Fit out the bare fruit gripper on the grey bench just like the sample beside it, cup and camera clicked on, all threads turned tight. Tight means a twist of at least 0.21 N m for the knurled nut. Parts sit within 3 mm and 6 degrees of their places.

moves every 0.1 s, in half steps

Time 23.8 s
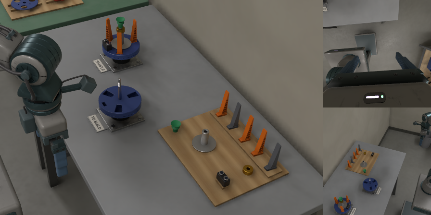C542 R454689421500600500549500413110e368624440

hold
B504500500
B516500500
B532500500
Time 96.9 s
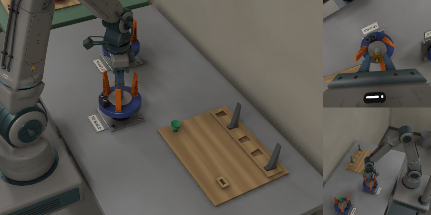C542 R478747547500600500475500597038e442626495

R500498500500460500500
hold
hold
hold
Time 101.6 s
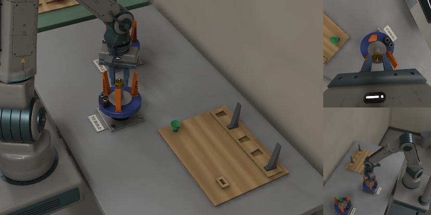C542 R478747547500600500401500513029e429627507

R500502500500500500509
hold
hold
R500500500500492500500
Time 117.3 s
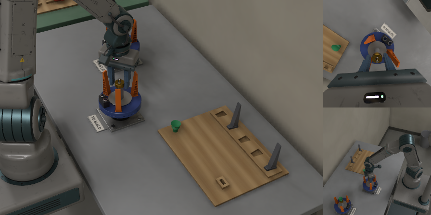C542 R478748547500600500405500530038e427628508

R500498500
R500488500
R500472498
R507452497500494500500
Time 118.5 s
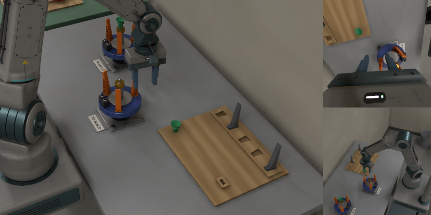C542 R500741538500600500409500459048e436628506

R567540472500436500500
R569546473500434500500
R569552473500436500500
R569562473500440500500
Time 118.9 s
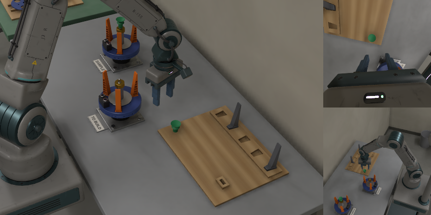C542 R514751533499600500436499423048e449633511

R564568474500446498500
R547566479500464498500
R529560487500482500500
R513544494500494500500
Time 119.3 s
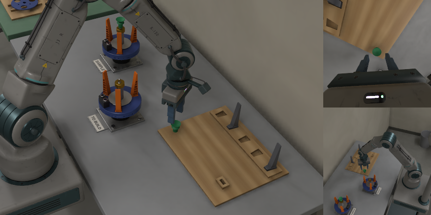C542 R522764529499600500454499411048e463641514

R504528499
R498512500
R498504500
hold
hold
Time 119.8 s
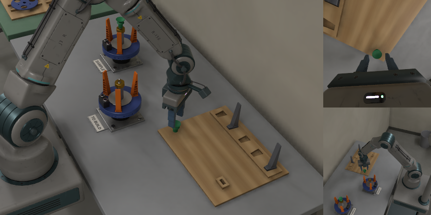C542 R522767529500600500455500411048e465643515

hold
R500512500
R500524500
R500532500
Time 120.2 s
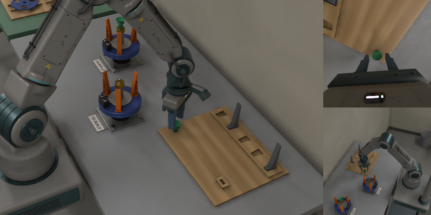C542 R523770529500600500455500411048e466644516

R500528500
R500520498
R500510498
R500504500
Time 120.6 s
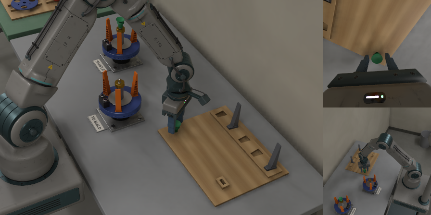C542 R523774529500600500455500411048e469646517

hold
R500500500500500500460
R500500500500500500460
R500500500500500500466
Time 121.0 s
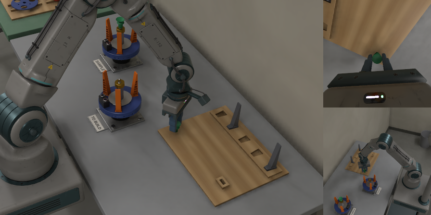C542 R523774529500600500455500411025e469646517

hold
hold
hold
hold
R500488500
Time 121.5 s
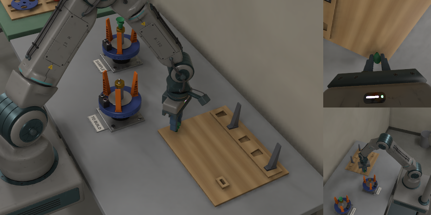C542 R523774529500600500455500411020e469646517

R496470501
R485446505500496500500
R471428511500492500500
R451410519500486500500
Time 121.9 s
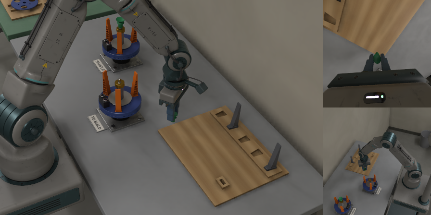C542 R519762530500600500458500409020e462641514

R431400527500482500500
R416398532500480500500
R410404535500478500500
R407412537500476502500
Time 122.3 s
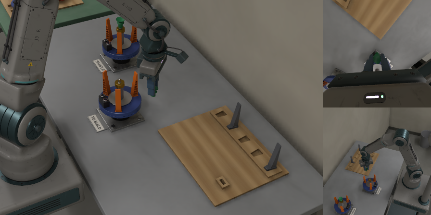C542 R502742537501600500472501404020e444629504

R402418540500476502500
R400430542500476502500
R403448538500478500500
R425484530500484500500
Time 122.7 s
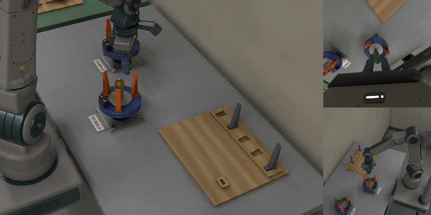C542 R482729545501600501487501401020e431623491

R449516521500490502500
R477530512
R493526505
R500516500
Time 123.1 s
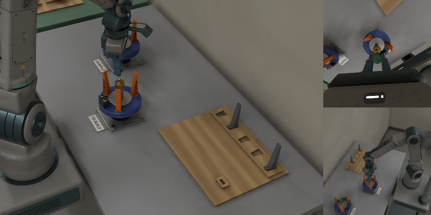C542 R477734546500600500490500400022e431624492

hold
hold
hold
hold
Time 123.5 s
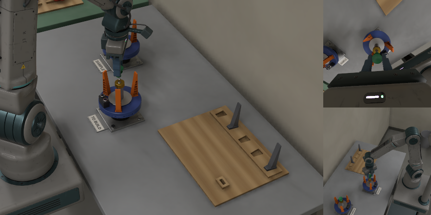C542 R478735546500600500490500400028e431624493

hold
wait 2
R502502500
R504506503498500498500
R504510503
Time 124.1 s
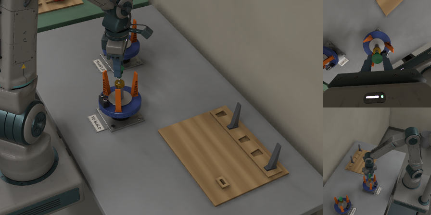C542 R478735547501600500490500400030e431624493

R502512502
R500512498
R500510498
R500510500
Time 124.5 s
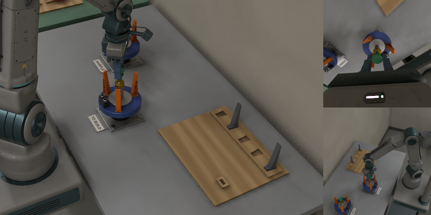C542 R478738547501600500490500400030e432624495

R500510500
R500512500
R500512500
R500512500
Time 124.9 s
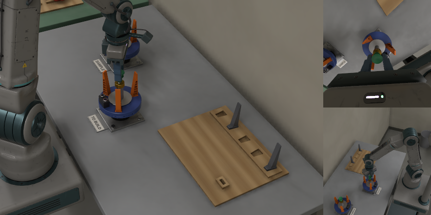C542 R478739547501600500490500400030e432625496

R500516500
R500516500
hold
hold
R500506500
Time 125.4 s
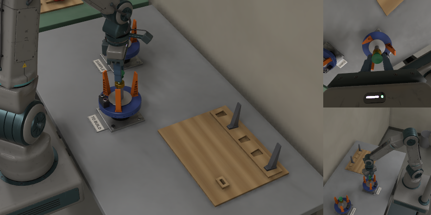C542 R478740547501600500490500400030e432625496

R500496500
hold
hold
R500494500500500500512
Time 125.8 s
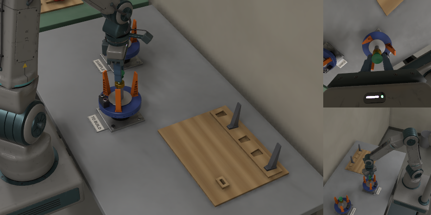C542 R478739547501600500490500400030e432625496

hold
hold
hold
R500500500
R500492500
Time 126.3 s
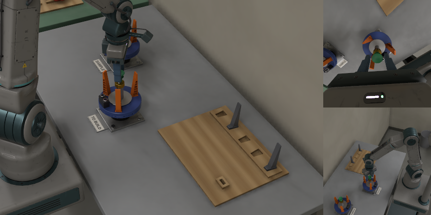C542 R478739547501600500490500400042e432624495

R500480500
R500460500
R498442498
R495424493
